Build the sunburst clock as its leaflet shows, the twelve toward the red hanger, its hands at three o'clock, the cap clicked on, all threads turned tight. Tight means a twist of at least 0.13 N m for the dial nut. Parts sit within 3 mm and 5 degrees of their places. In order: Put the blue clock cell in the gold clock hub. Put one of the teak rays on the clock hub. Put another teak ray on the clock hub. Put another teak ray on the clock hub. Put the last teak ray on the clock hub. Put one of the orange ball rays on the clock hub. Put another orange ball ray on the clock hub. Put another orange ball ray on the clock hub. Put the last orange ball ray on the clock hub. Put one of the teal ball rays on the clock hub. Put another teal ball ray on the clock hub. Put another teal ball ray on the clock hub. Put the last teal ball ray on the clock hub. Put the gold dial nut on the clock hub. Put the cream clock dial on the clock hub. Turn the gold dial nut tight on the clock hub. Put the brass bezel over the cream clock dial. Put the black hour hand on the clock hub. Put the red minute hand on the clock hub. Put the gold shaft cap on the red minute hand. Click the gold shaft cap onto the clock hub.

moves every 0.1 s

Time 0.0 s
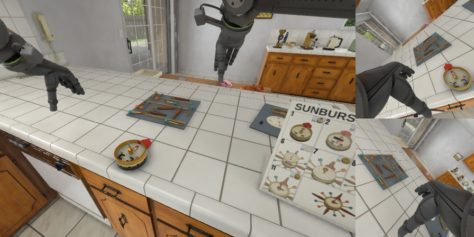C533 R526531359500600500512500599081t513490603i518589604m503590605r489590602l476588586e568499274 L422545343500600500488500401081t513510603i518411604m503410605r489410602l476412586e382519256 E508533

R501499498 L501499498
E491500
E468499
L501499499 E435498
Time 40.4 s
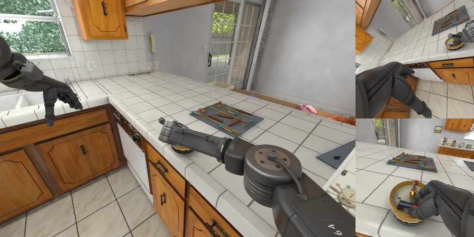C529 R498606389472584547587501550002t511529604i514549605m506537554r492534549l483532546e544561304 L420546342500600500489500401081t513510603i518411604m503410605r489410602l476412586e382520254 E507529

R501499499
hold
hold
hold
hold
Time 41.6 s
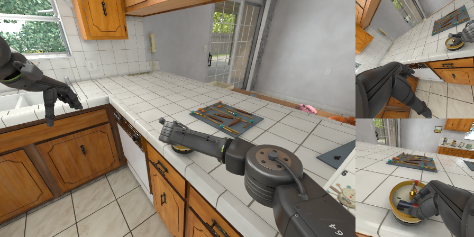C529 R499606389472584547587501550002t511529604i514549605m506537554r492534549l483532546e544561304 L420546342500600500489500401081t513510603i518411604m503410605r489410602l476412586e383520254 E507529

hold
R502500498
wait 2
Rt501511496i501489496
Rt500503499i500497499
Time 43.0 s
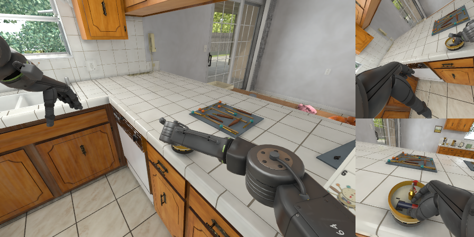C529 R499606389472584546587501550007t513526604i514554606m505537554r492534549l483532546e545561304 L420546342500600500489500401081t513510603i518411604m503410605r489410602l476412586e382520254 E507529

hold
hold
R500499498t498497500
R500495498
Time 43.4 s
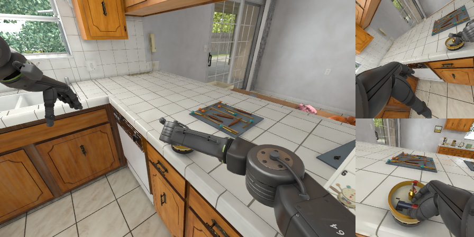C529 R499606389472584546587501550007t513526604i514554606m505537554r492534549l483532546e545561304 L420546341500600500489500401081t513510603i518411604m503410605r489410602l476412586e382520254 E507529

R500490497
R502485494t498497500
R505481490
R508476487t500501500i499500500m500500503r500500502l500500501
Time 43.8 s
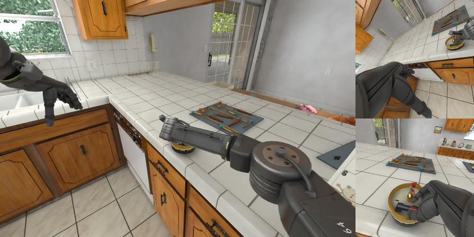C529 R500602387473584547587501550010t511523604i514554606m505537554r492534549l483532546e547559304 L420546341500600500489500401081t513510603i518411604m503410605r489410602l476412586e383520254 E507529

R510472485t501502500m500500505l500500503e518477499
R510471483t502502500m500500505e517471498
R509473484r500500502e514470497
R507481488m500500502l500500501e509478497
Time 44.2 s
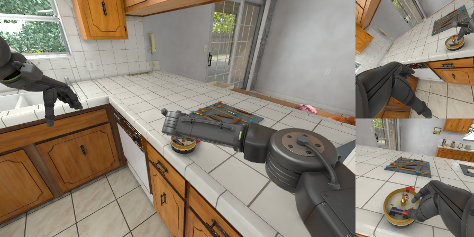C529 R502593383472584547587501550008t512525604i513554606m506537559r492534552l482532548e553551304 L420546341500600500489500401081t513510603i518411604m503410605r489410602l476412586e382520254 E507529

Rm500500502r500500502l500500501
hold
Rm500500502r500500502
Rl500501501
Rm500500502r500500502
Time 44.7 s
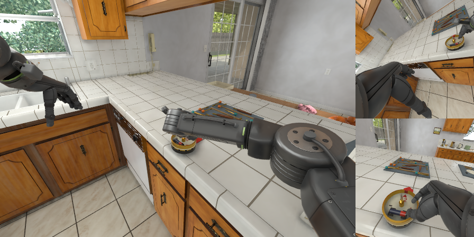C529 R503591382472584547587501550008t513525604i513554606m506536562r492534555l482533550e555547303 L420546341500600500489500401081t513510603i518411604m503410605r489410602l476412586e382520254 E507529

hold
hold
R500502502497495498500t500498500i500502500e495500501
R498506506494491496500
R496511510492488494500
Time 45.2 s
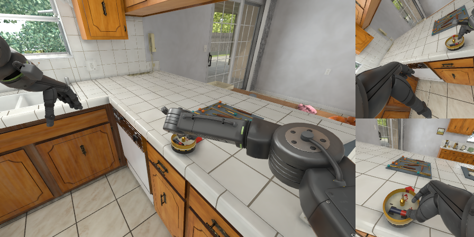C529 R502593383472587541584501554010t512523604i513555606m506536563r492534555l482533550e554547303 L420546342500600500489500401081t513510603i518411604m503410605r489410602l476412586e382520254 E507529

R495516512492487493500
R493519512494490495500e482520502
R493520511e482525502
R495515507
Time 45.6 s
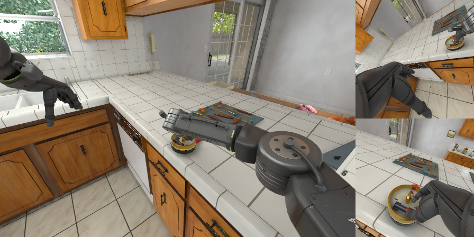C529 R500599387473591533578500563011t512523604i513556606m506536563r492534555l482533550e549552304 L420546341500600500489500401081t513510603i518411604m503410605r489410602l476412586e382520254 E507529

hold
hold
hold
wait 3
R501501499
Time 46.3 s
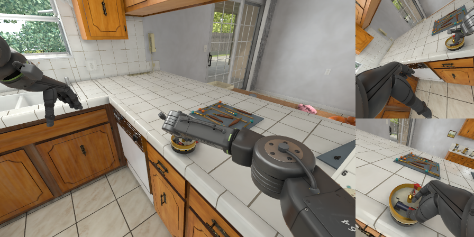C529 R499600388473591533578500563011t512523604i513556606m506536563r492534555l482533550e547555304 L420546341500600500489500401081t513510603i518411604m503410605r489410602l476412586e382520254 E507529

R500503499
R500504500
R499505501
R499506501
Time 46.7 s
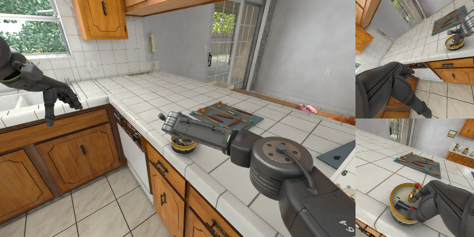C529 R499602388473591533578500563011t512523604i513556606m506536563r492534555l482533550e546556304 L420546341500600500489500401081t513510603i518411604m503410605r489410602l476412586e382520254 E507529

R499506501
R499506500
R499506500
R500506500
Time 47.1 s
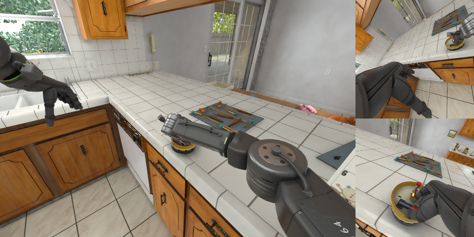C529 R498604389473591533578500563010t513523604i513556606m506536563r492534555l482533550e545558304 L420546341500600500489500401081t513510603i518411604m503410605r489410602l476412586e382520254 E507529

R500506500
R501505499
Rt499498501
R501499499i499501500
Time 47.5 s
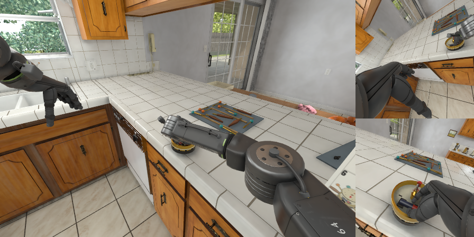C529 R498605389473591533578500563007t514526604i513555605m506536563r492534555l482533550e544559304 L420546342500600500489500401081t513510603i518411604m503410605r489410602l476412586e382520254 E507529

Rt498496501
Rt498495501i499502500
hold
Rt498495501
Ri499503500
Rt499501500i500499500
Rt499505500i500497501
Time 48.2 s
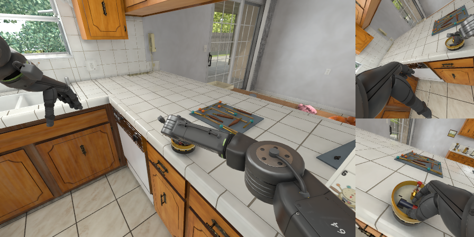C529 R498605389473591533578500563008t513525605i513554605m506536563r492534555l482533550e544558304 L420546341500600500489500401081t513510603i518411604m503410605r489410602l476412586e382520254 E507529

hold
R501499498t500505500i500495500
Rt501505500i501493500
Ri500496500
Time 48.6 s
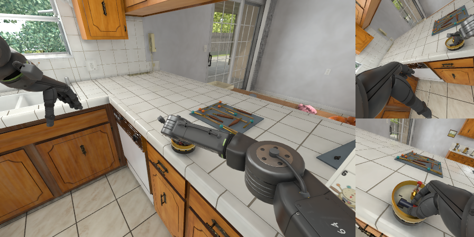C529 R498605389473591533578500563002t512529605i513551606m506536563r492534555l482533550e544558304 L420546341500600500489500401081t513510603i518411604m503410605r489410602l476412586e382520254 E507529

Rt501505498i501494498m500500499
Rt501509496i502490495m500500497r500500498l500500498
Rt500508497i501491497
Rt500509497i501492497m500500497r500500497
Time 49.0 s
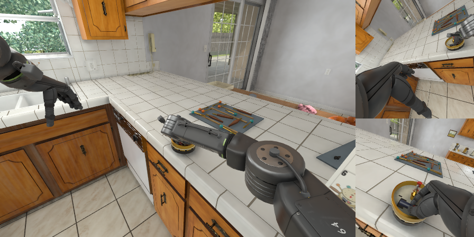C529 R498605389473591533578500563000t513532604i514546604m506537560r492534554l482533549e544558304 L420546342500600500489500401081t513510603i518411604m503410605r489410602l476412586e382520254 E507529

Ri501494499m500500497l500500498
Rr500500498
Rm500500498r500500498l501500498
Rl500501498
hold
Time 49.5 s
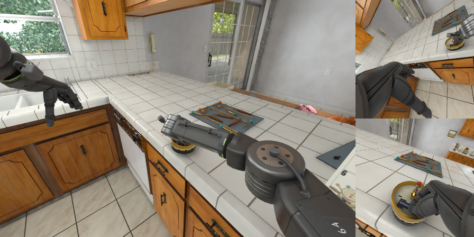C529 R498605389473591533578500563000t513534604i514546605m506537557r492534551l482534545e544558304 L420546342500600500489500401081t513510603i518411604m503410605r489410602l476412586e382520254 E507529

hold
R502502497
hold
R502503497
hold
